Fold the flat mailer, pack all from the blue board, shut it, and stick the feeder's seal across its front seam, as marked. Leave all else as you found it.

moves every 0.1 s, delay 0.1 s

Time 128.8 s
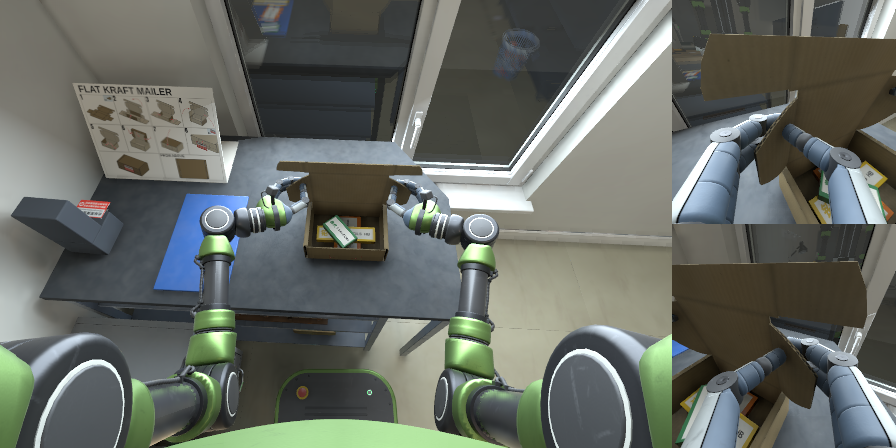C560 R533670372460522589590493543000t500494642i512508646m488512646e549656247 L470670375549522584585507449000t500506643i512492646m488489646e437656251 E500560

R485498496487518506500 L515498494487482494500
R485499497487518509500m500492497 L515499495486482492500
R485499498488518512500m500493497 L515499497487482489500m500508497
R486499499490516512500i500490496 L514499498488484489500
R489499500493511509500 L510499498492489491500
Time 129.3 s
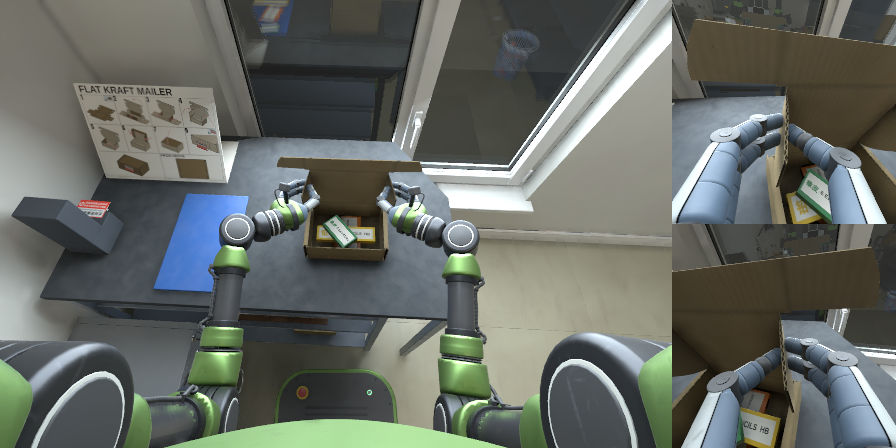C560 R529670372478534591598506521000t500493643i512507645m488509645e547656239 L474670374530534589595494470000t500508644i512493645m488491646e437656243 E500560

hold
Li500508497
hold
R498500499500500501500
hold
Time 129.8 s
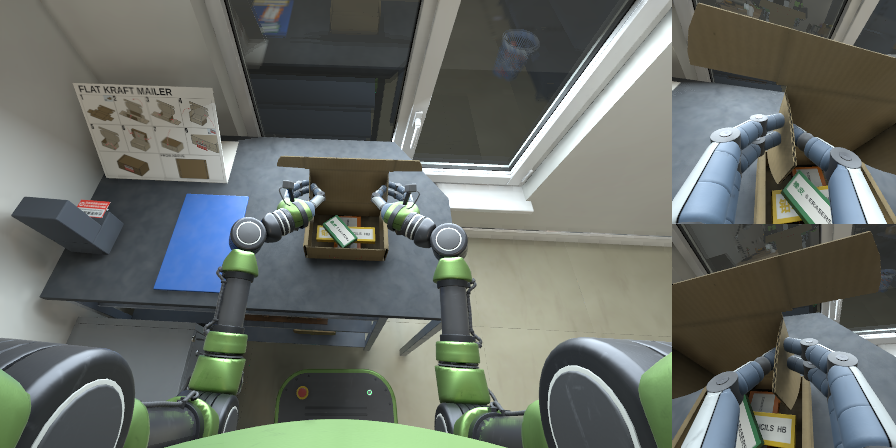C560 R527670372485538591598515511000t500492644i512507645m488509645e547656236 L476670374524538589597485480000t500508644i512493645m488491646e437656241 E500560

hold
hold
R496503492500500502500 L503503491501500498500
R495506485502501505500 L503507484502500496500
R495511476504500505500 L502511475504501495500
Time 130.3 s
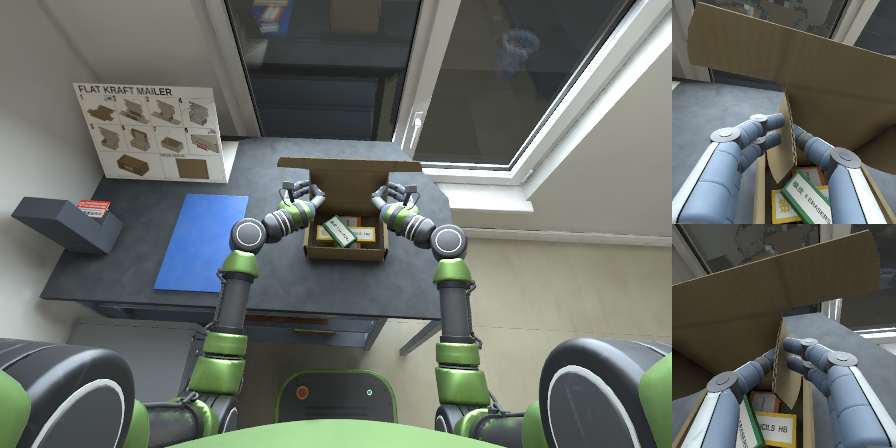C560 R527670371485537592598516510000t500492644i512507645m488509645e547656236 L476670373524537590597484480000t500508644i512493645m488491646e437656241 E500560

R496515470506499504500 L500516470506503495500
R497520468508496501500i500492497 L499521467508504497500
R499525468510494499500 L498525467510505500500
R500529470512492496500 L497529469511506503500i500506498m500508496
R501531472512492495500 L496531471512508504500
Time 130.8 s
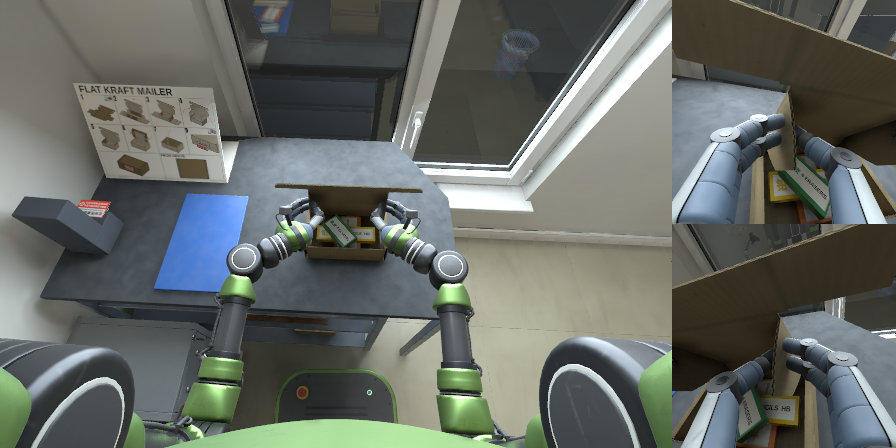C560 R526676360481527594597518514000t500491644i512506644m488508645e547654226 L476676363528527592595483476000t500509644i512493644m488491646e436655231 E500560

R501532476512492494500 L496533475512508504500
R500532480511493495500t500508497i500494499 L498533479511507503500
R499529485510494497500 L499529484510505502500
R499525489508495498500 L500525488508504501500
R499519493 L500519491
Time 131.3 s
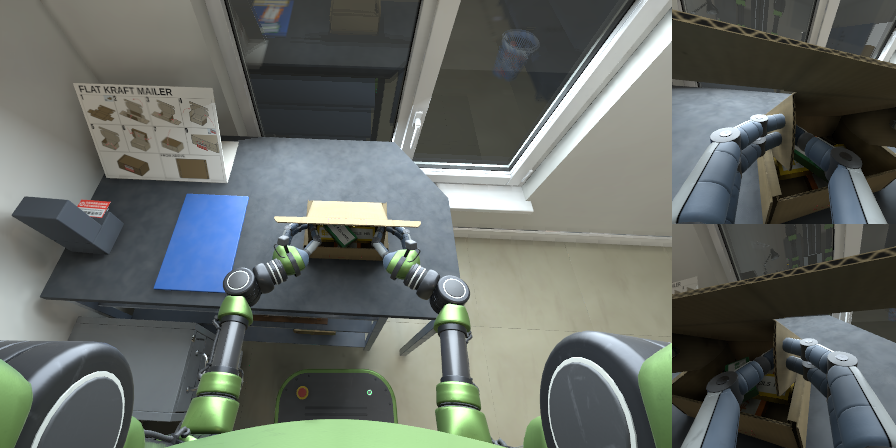C560 R526687352474514596596509525000t500491645i512506644m488508645e544653222 L475688354535514593594491466000t500509644i512494644m488492645e437654227 E500560

R498513496503498500500 L500513494503502500500t500492496i500505499
R496507498 L498508497
R493504500 L495504499
R489502502 L492502501
R486501503 L489501502
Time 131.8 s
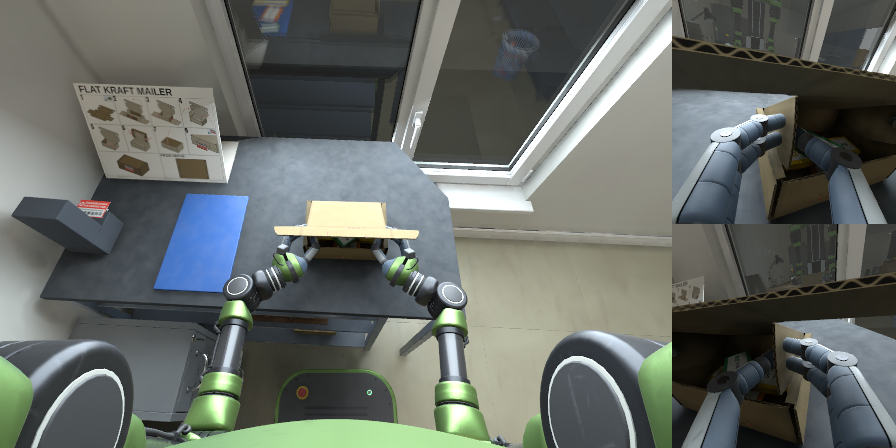C560 R526691351472510596596507527000t500491645i512507645m488508645e544654223 L473692353537510593593493464000t500509644i512494644m488492645e437654228 E500560

R485500503 L488501503
R487500503t500506497i500495499m500496498 L490500503t500494497i500503499m500506497
Rt500502499i500498499m500499499 L493500502t500498499i500501500m500502499
Rt500499500i500501500m500501500 Lt500501500i500499500m500499500
Rt500498500i500502500m500502500 Lt500502500i500498500m500498500
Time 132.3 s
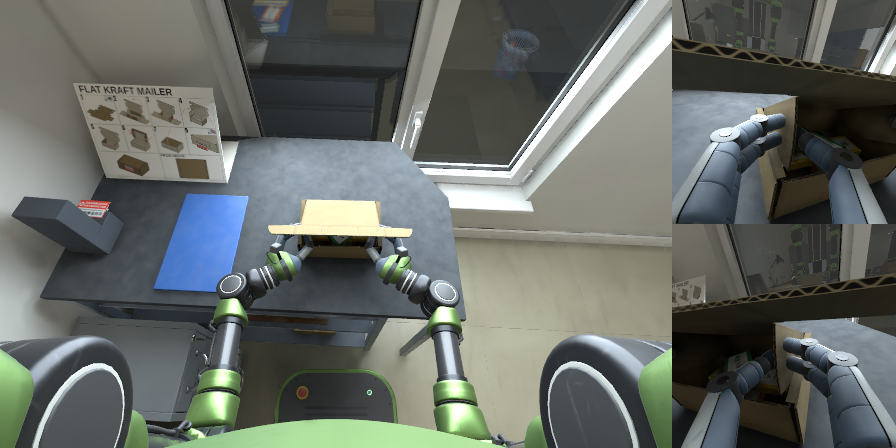C560 R522691352472510596596508527000t500491645i512507645m488509645e546654224 L470692354537510592593493464001t500510644i512493644m488491645e439655229 E500560

Rt500496500i500503500m500503500 Lt500503500i500497500m500497500
Rt500495500i500504500m500504500 L500500500t500504500i500496500m500496500
Rt500492501i500508501m500509501 Lt500507500i500491501m500493500
Ri500510501m500510501 Lt500506501i500491502m500493501
R499500499t500495500i500508501m500507501 Lt500505501
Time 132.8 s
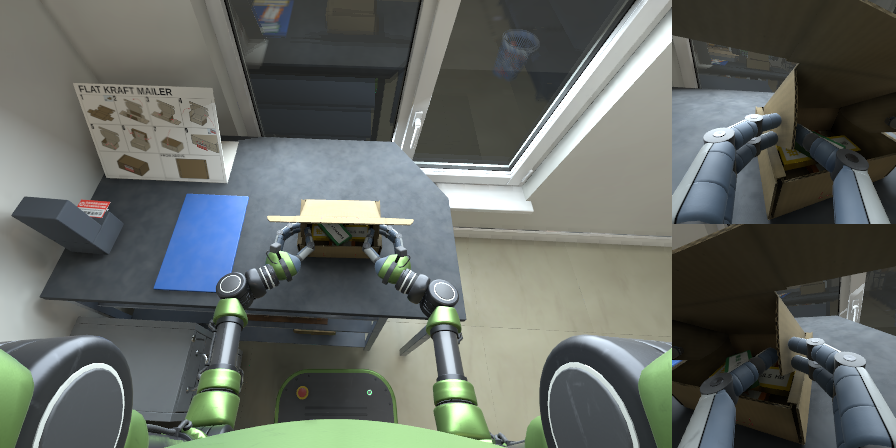C560 R521691352472511595596508527014t500484645i512514645m488516646e546654224 L470692354537511592593493464013t500516645i512487645m488486645e439655229 E500560

Ri500503501m500501501 Lm500497501
R500499497t500496500i500503501m500501500 L499499497t500504500i500496500m500496500
R503497489 L496497489i500496500m500496500
R507495478t500495500i500504500m500503500 L492495479t500504500i500496500m500496500
R511494464m500503500 L487494465t500504500i500496500m500496500
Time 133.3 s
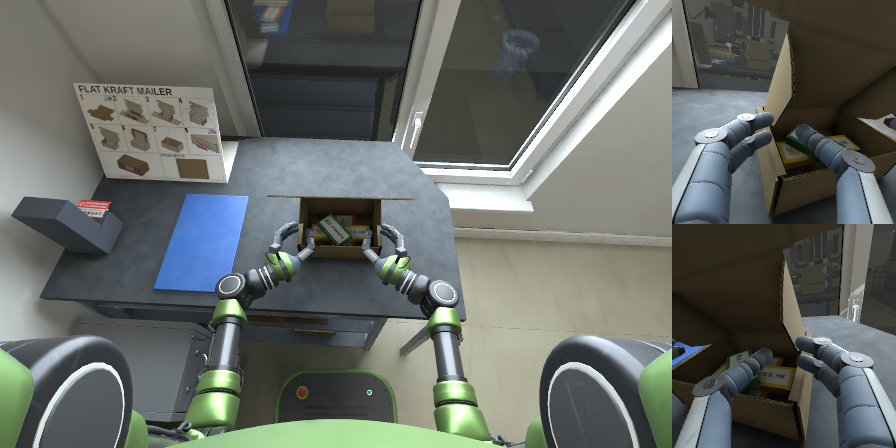C560 R521691350472511595596508527026t500478645i512521647m488521646e546654223 L469692353537511592593493464025t500522645i512480646m488479646e439655228 E500560

R511492455501498499500t500496500i500504500m500504500 L485491456500501501500t500505500i500495500m500495500
R496487455502491493500t500495500i500505500m500505500 L493484458501507506500t500506500i500494500m500494500
R478479464502484487500 L504475467501513514500t500504500
R462470481500479483500m500503500 L510466482502516521500
R455461496496477482500 L511459495502516526500
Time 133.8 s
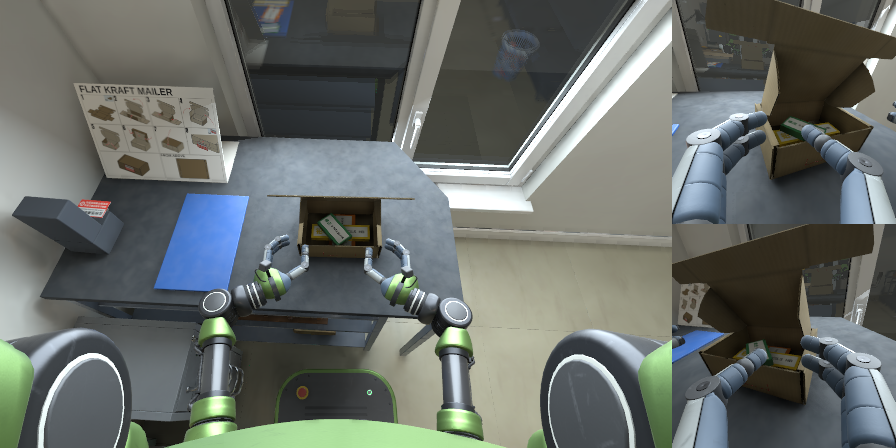C560 R520686336464512592593500537038t500472645i512527647m488527647e542650213 L467686339543513589590500457039t500529645i512473646m488473646e443652218 E500560

R458453508493479479500 L507455504502514529500
R465447514492483474500 L503453509503511531500
R482444519496490469500 L499453511503508532500
R498443523502496466500 L495454511504505532500
R512443526508500466500 L493456512505503533500
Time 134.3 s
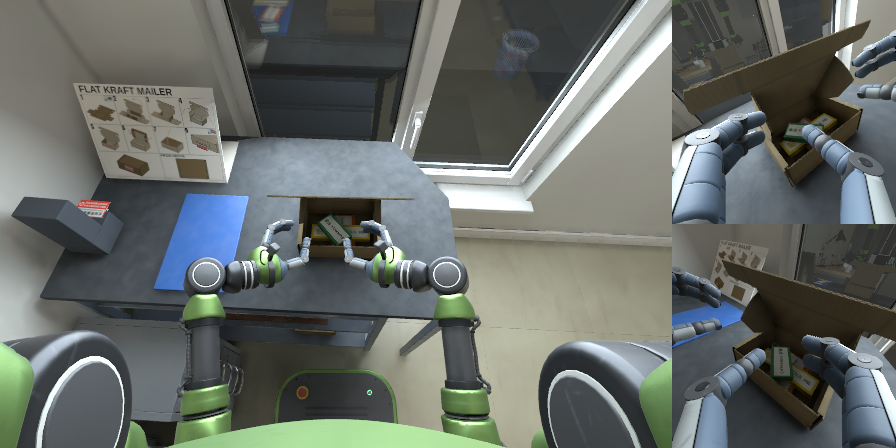C560 R506668339450533580578476558039t500471645i512528647m488528647e548652217 L469670340549529582575535443040t500529645i512472646m488472646e442652218 E500560

R520442529513502467500 L491458512506502533500
R525444528516503467500 L491458515507502532500
R528447526517503467500 L491459517508501532500
R530455520517503467500 L491460519510501531500
R532464514515502466500 L491463520511500531500
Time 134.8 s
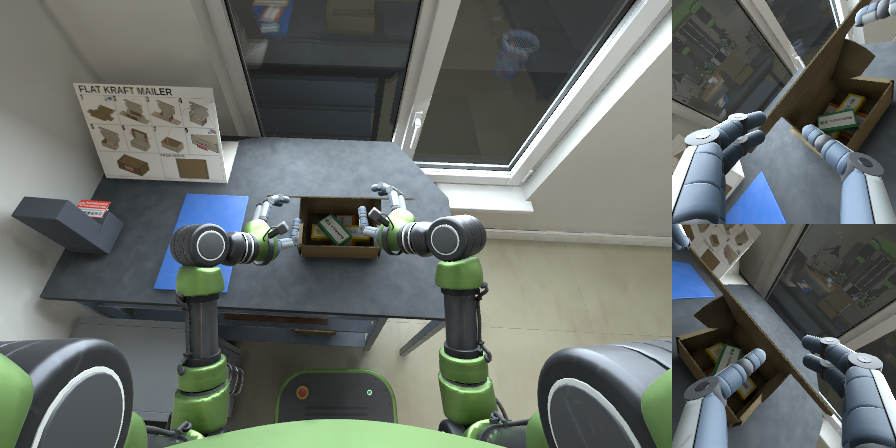C560 R515648350468537587559435549039t500471645i512528647m488528647e549655232 L466654346537540584550567446040t500529645i512472646m488472646e438655228 E500560

R533479506512502465500 L490471517511500531500
R533493499508501464500 L488480514510500531500
R531508495505501466500 L487493510509500529500
R526519493502501471500 L488504507508500526500
R519524494500503478500 L492512505506499519500
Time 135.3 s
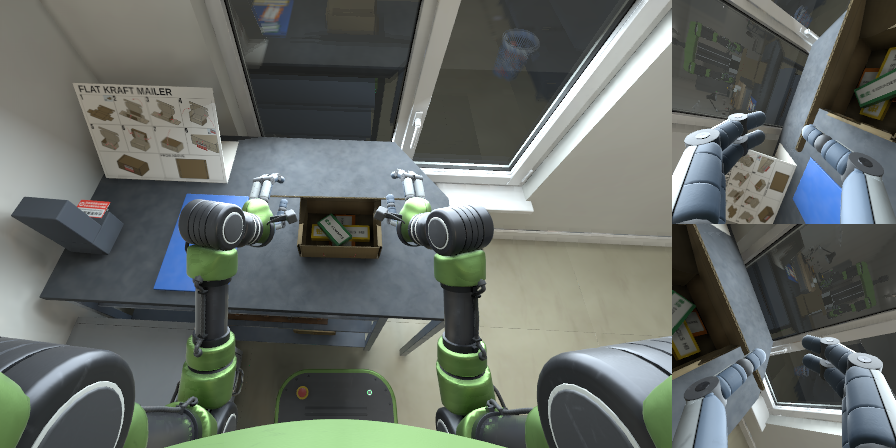C560 R527643352485535592523410538039t500471645i512528647m488528647e549656237 L461645352521540589518588456040t500529645i512472646m488472646e437656239 E500560

R512524496500503486500 L496516503505499513500
R506517497500503492500 L498513502
hold
hold
hold
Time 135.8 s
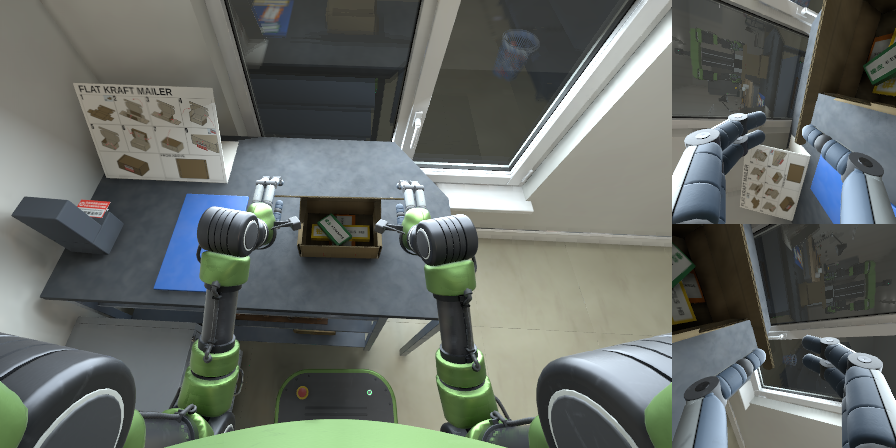C560 R531650351494537593509408538039t500471645i512528647m488528647e550655232 L459650354514538592506592461040t500529645i512472646m488472646e436656236 E500560

hold
hold
R501510505497499500500 L502510503498499501500
R503520511494499499500 L503520507495499501500
R503526515494498499500 L504526511494499502500
R502526514495499499500t500503500i500497500m500497500 L502525512495499501500t500497500i500503500m500503500
